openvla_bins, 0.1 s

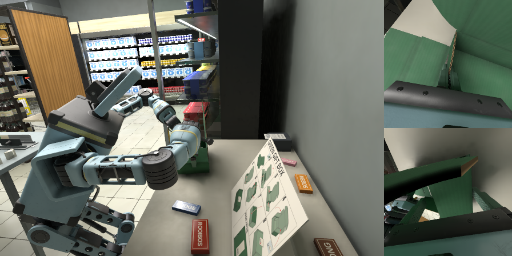R 7 135 1064, 5 62 78, 6 78 -62, 110. L 19 117 1299, 61 71 35, 12 35 -93, 3. Base. Camera 604, -7 -93 -35

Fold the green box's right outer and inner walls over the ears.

128 124 128 143 126 130 254 128 128 128 128 128 128 0 128 128 128
